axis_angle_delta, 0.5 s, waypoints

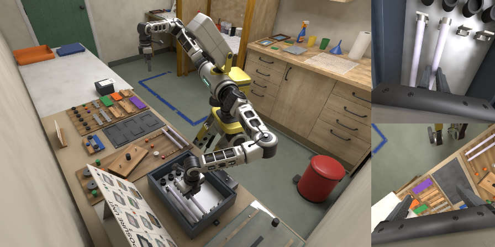R 397 -244 344, 0 0 -100, 0 100 0, 110. L 360 486 47, 2 -4 -100, -93 -37 0, 15. Base. Camera 538 977 888, -23 -74 -64, -96 29 1

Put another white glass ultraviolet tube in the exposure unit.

right position: 0.0 0.0 0.0
left position: -0.1 0.2 -1.0; rotation: 0.95 0.30 -0.02 2.4; gripper: 0.8
base: 0.0 0.0 0.0
